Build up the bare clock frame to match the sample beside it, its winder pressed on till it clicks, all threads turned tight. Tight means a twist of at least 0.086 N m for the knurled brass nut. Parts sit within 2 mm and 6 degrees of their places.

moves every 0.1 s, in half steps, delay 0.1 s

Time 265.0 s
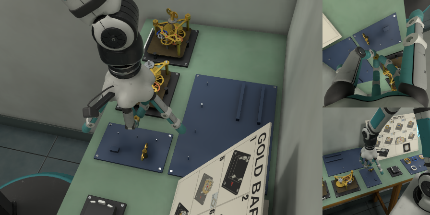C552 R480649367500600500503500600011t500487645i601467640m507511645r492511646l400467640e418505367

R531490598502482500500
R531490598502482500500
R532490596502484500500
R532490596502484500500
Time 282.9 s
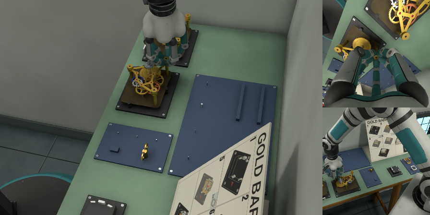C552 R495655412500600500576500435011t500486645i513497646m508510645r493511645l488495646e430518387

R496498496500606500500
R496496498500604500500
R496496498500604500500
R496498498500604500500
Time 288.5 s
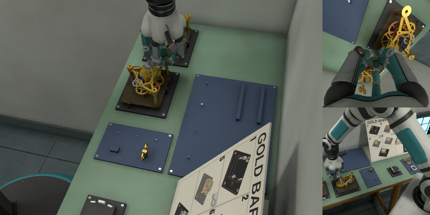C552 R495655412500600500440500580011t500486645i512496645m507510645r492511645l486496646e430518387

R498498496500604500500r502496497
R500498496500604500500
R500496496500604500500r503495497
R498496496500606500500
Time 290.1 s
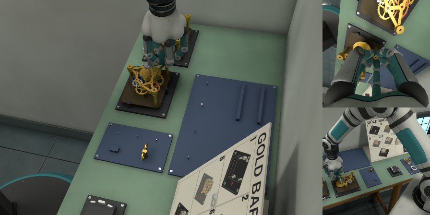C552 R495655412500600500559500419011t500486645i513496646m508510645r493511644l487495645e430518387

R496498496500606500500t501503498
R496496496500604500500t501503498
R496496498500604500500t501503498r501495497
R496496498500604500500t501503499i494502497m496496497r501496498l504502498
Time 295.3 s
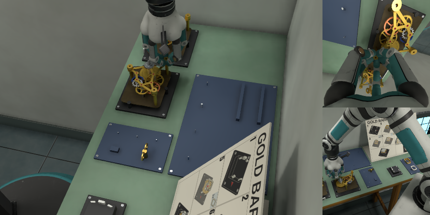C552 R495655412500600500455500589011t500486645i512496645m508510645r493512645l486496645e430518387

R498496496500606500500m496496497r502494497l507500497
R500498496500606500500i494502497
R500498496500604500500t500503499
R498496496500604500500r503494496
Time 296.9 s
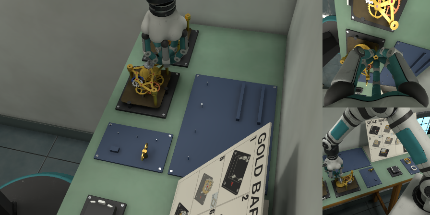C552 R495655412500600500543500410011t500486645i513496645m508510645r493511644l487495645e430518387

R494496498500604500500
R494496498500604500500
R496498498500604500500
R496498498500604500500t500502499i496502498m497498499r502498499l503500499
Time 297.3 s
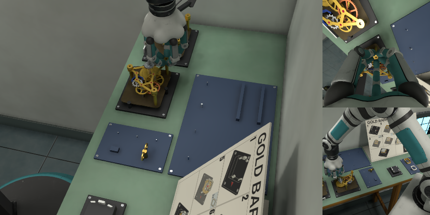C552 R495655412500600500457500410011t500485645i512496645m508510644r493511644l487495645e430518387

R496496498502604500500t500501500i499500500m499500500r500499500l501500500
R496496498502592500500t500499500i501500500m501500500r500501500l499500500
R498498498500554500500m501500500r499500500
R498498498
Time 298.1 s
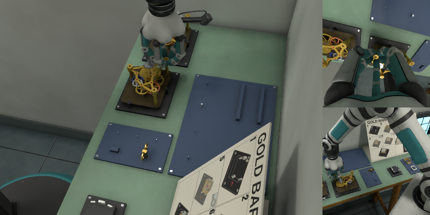C552 R495655412500600500425500434013t500484646i514496646m509510645r492512645l485495645e430518387

R498498498500396500500
R498498498500396500500m500500499
R498498498500396500500i498500499l501500500
R498498498500396500500
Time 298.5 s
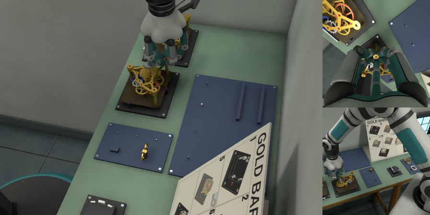C552 R495655412500600500494500400013t500484646i515496646m509511644r493512644l485495645e430518387

R498498498500394500500i498499499
R498498498500394500500i497499499m500499500
R498498498500396500500
R498500498500396502500
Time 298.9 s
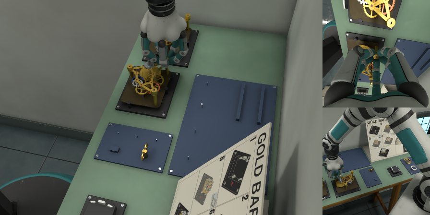C552 R495655412501600500567499426014t500484646i515496646m509512645r493512644l486495645e429518387

R498500498500396502500i497499498
R498498498500396500500i497499498m499498500r500500501
R496498498500396500500i497499498
R496498498500394500500
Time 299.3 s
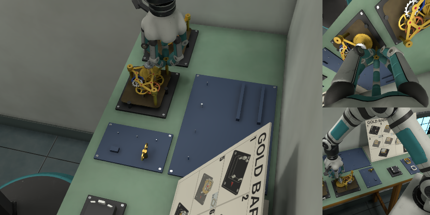C552 R495655412500600500600500495015t500484646i514495645m509512645r492513645l486495645e430518387

R498498498500394500500i497500499m499497499
R498498496500396500500m499496498r501498499
R498498496500396500500
R498498498500396500500i498501500
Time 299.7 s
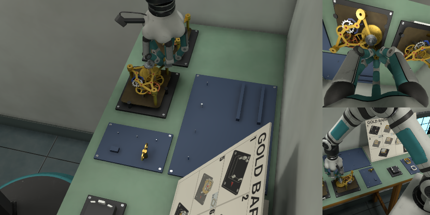C552 R495655412500600500574500568015t500484646i513495645m509512646r491512646l486495645e430518387

R498498498500396500500m499496498r502498498
R498498498500396500500r503498498
R498498496500394500500i499501499m499497498
R498498498500394500500i500501499m498497498
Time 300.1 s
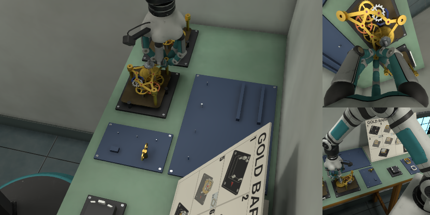C552 R495655412500600500504500600014t500484646i512496645m509510645r491512645l486494646e430518387

R498498498500396500500r504498498
R498498498500396500500l501501499
R498498496500396500500i500501500r504497498
R500498496500396500500
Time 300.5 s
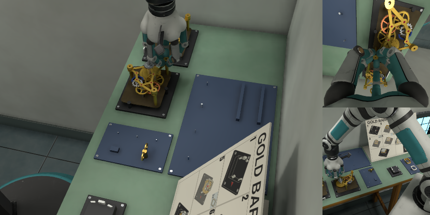C552 R495655412500600500432500573013t500484646i513496645m508510644r492512645l485494646e430518387

R500498496500396500500t500499501i503499502m501502501r499501501l498501501
R498498498500394500500t500502501m502503502r497502502
R498498498500396500500t500503501m502503502
R498498498500422500500t500502499i496501499m498499500r501497499l504501499
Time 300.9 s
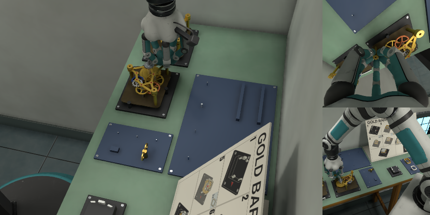C552 R495655412500600500400500503016t500485647i515495647m510512646r490513646l484495646e430518387

R498498498502464500500t500505497i491503496m495494496r505493496l508503496
Rt500505496i491503495m494493495r506492495l509503495
Rt500506497i492502496m496494497l508503496
Rr504495497
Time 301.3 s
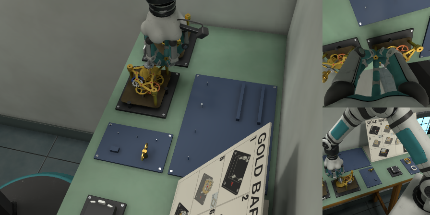C552 R495655412500600500401500487010t500486646i512496645m507510645r492510645l486496645e430518387

R498496498500528498500
R498496498500570500500l508502496
R498498498500596500500t500505497
R498498498500604500500
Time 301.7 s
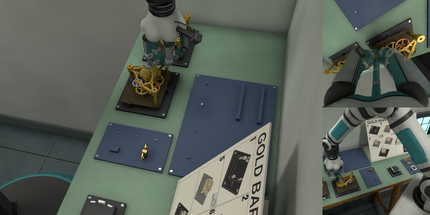C552 R495655412500600500405500531010t500486646i512496646m507510645r493511645l486496646e430518387

R498496498500606500500
R498498496500606500500i493503496r502493497l508501496
R498498496500604500500
R498496496500604500500
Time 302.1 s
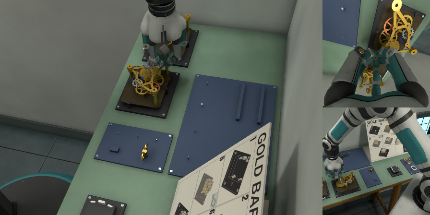C552 R495655412500600500455500589011t500486646i512496646m507510645r492511646l486496646e430518387

R498498496500604500500
R498498496500604500500
R498498496500606500500
R498498496500606500500t500504498r504492495
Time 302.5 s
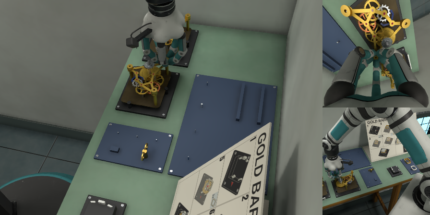C552 R495655412500600500532500595011t500486645i512496646m507510645r492511646l486496646e430518387

R498498496500604500500
R498498496500604500500
R498498494500604500500
R496496494500604500500
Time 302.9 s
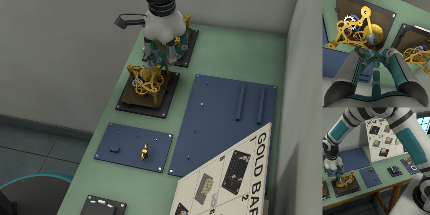C552 R495655412500600500590500544011t500486645i512496646m508510646r493511645l487496646e430518387

R496496494502606500500
R496498496502606500500m495494496r502492496
R496498496500604500500t500503499
R496498496500604500500
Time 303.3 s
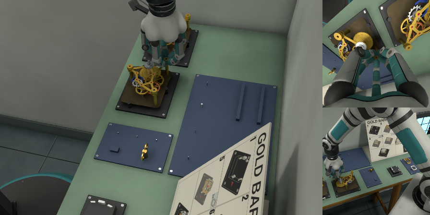C552 R495655412501600500594499467011t500486646i513496646m508510646r493511645l487496646e430518387

R496498496500604500500l507501496
R496498496500604502500
R496498496500606502500
R496498496500606500500i491502495
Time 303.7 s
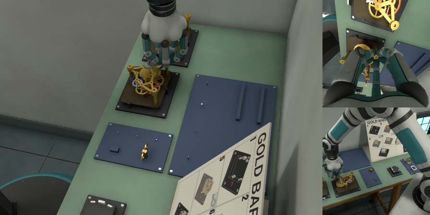C552 R495655412500600500543500410010t500486646i513496646m508510645r493510645l487495646e430518387

R496496498500604500500
R496496498500604500500
R496498498500604500500
R496498498500604500500t500503498i495502497m497497497r501496498l504501498
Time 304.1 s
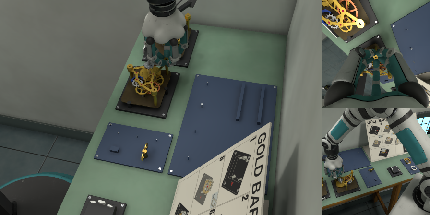C552 R495655412500600500466500406010t500485646i513495646m508509645r492510645l487495646e430518387

R496496498500606500500t500501500i499500500m500499500r500499500l501500500
R496496498500592500500t500499500i501500500m500501500r500501500l499500500
R498498498500552500500m500501500
Rt500499499i501500499m501501499r499501499
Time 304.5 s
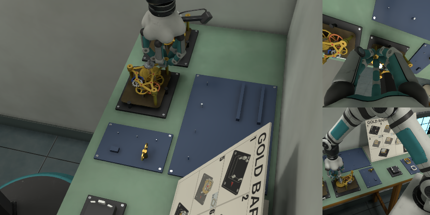C552 R495655412500600500418500443013t500484647i514495646m508510646r492511646l485495646e430518387

Rm501501500r499501500l499499500
Rt500499500i501500500m501502500r499501500
R498498498500488498500i501500500
R498498498500448498500
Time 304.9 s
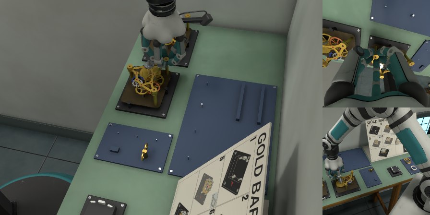C552 R495655412500600500419500441015t500483646i515495646m509512645r491512645l485494646e430518387

R498498498500412500500i502500501m501502501r499501501l499500500
R500498498500398500500
R500498498500396500500r499501501
R498498498500394500500r499501500
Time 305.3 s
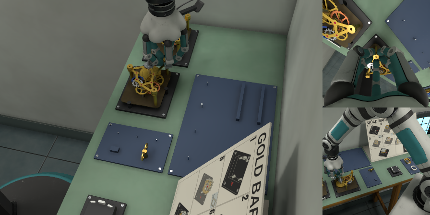C552 R495655412500600500478500402018t500483647i516495647m510513646r491513646l484494646e430518387

R498498498500394500500r499501500
R498498498500396500500m500501501
R500498498500396500500
R500498498500396500500l499501500
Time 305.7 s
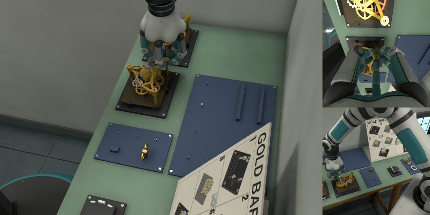C552 R495655412501600500554499416019t500483647i516495647m510514647r490514646l484494646e430518387

R498498498500396502500
R498498498500396502500
R498498498500396500500
R498498496500396500500
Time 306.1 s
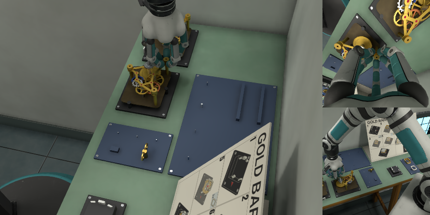C552 R495655412500600500598500479019t500482647i516495647m510514647r490514646l483495646e430518387

R498498496500394500500
R500498498500394500500
R498498498500396500500
R498498498500396500500
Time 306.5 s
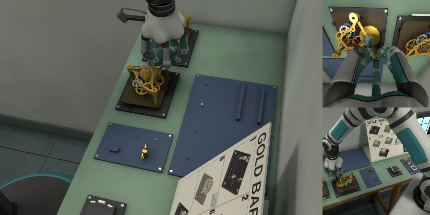C552 R495655412500600500583500555019t500482647i516495647m510514647r490514646l483495646e430518387

R498498498500396500500
R500498498500396500500
R500498498500396500500
R498498498500396500500
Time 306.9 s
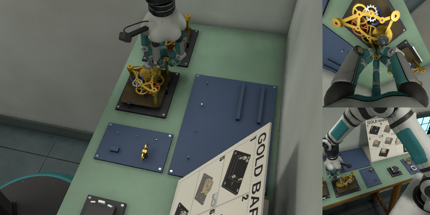C552 R495655412500600500520500598019t500482647i516495647m510514647r490514646l483495646e430518387

R498498498500394500500
R498498498500394500500t500502500i498501500m498497500r501499501l501500501
R498498498500396500500t500505500i496501500m497496500r502497501l504501501
R498498498500404500500i496501500r503496500
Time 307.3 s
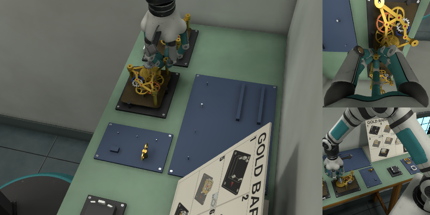C552 R495655412500600500444500583016t500485647i515495647m509513647r490513647l484495647e430518387

R498498498500440500500t500502499i496501498m498496498r502497498l504501498
R498498496500478500500t500507496i491503494m495488493r506492494l510503494
Rt500511493i486505491m493483489r509488491l514505490
R498498496t500511493i486504491m494482489l515506490
